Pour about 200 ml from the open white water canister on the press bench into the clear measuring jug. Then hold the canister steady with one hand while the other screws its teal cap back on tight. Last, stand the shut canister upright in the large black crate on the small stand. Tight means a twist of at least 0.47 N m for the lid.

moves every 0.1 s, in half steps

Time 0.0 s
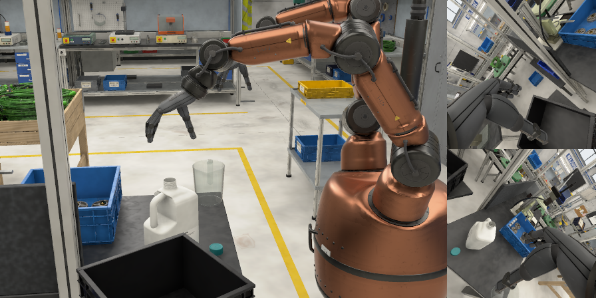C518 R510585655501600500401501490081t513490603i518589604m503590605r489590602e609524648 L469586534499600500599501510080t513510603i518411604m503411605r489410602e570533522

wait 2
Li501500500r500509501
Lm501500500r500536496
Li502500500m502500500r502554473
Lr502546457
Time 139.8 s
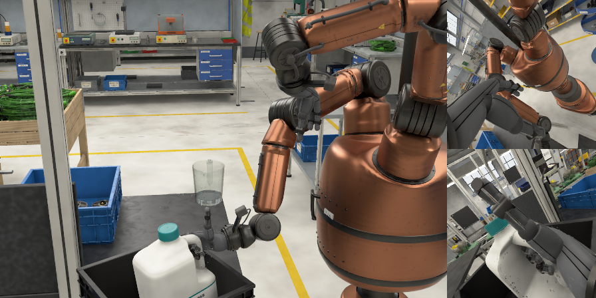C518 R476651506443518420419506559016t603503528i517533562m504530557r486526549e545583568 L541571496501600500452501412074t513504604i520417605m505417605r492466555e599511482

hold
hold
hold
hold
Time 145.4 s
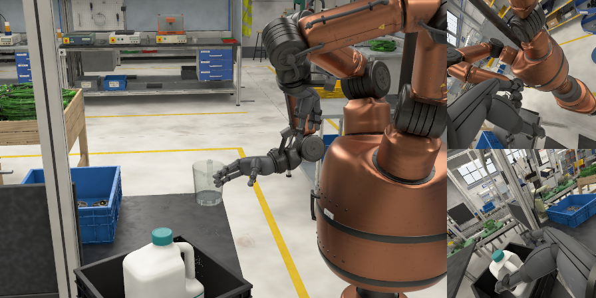C518 R506614529445528422420509560081t513490603i518589604m504590605r489591602e547532580 L541571496501600500452501412074t513504604i520417605m505417605r492466555e599511482

hold
hold
hold
hold
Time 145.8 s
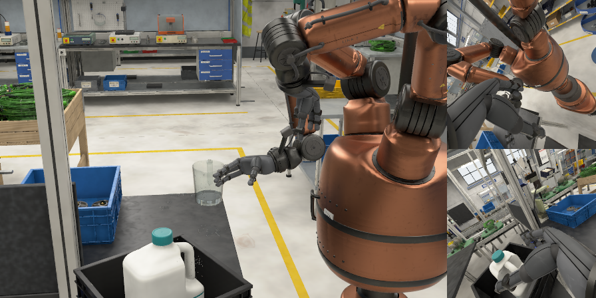C518 R506613530445528422420509560081t513490603i518589604m504590605r489591602e547532581 L541571496501600500452501412074t513504604i520417605m505417605r492466555e599511482

hold
hold
hold
hold
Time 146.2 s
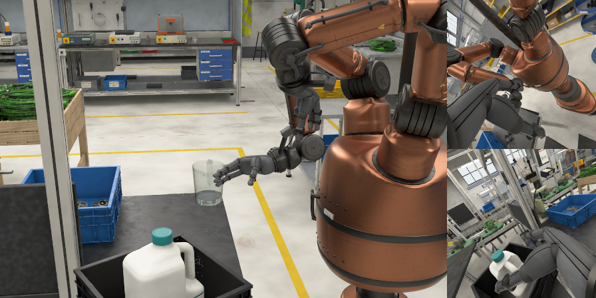C518 R506613530445528422420509560081t513490603i518589604m504590605r489591602e547532581 L541571496501600500452501412074t513504604i520417605m505417605r492466555e599511482

hold
hold
hold
hold
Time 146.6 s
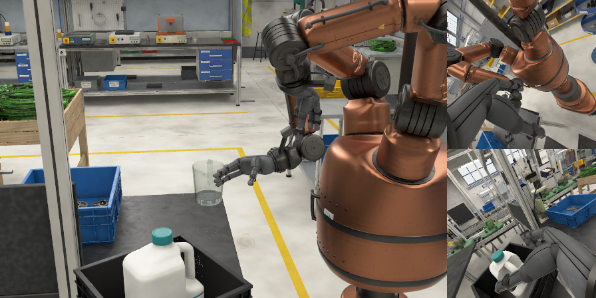C518 R506613530445528422420509560081t513490603i518589604m504590605r489591602e547532581 L541571496501600500452501412074t513504604i520417605m505417605r492466555e599511482

hold
hold
hold
hold
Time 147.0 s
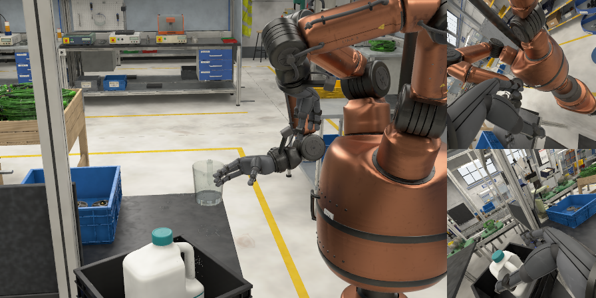C518 R506613530445528422420509560081t513490603i518589604m504590605r489591602e547532581 L541571496501600500452501412074t513504604i520417605m505417605r492466555e599511482

hold
hold
hold
hold
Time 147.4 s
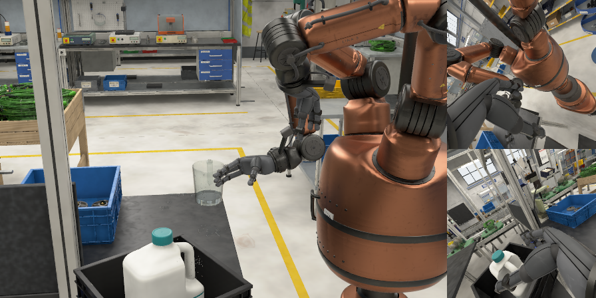C518 R506613530445528422420509560081t513490603i518589604m504590605r489591602e547532581 L541571496501600500452501412074t513504604i520417605m505417605r492466555e599511482

hold
hold
hold
hold
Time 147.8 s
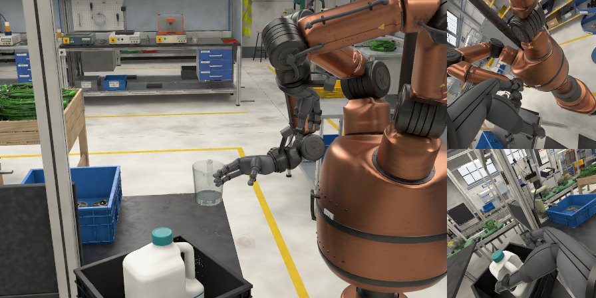C518 R506613530445528422420509560081t513490603i518589604m504590605r489591602e547532581 L541571496501600500452501412074t513504604i520417605m505417605r492466555e599511482

hold
hold
hold
hold
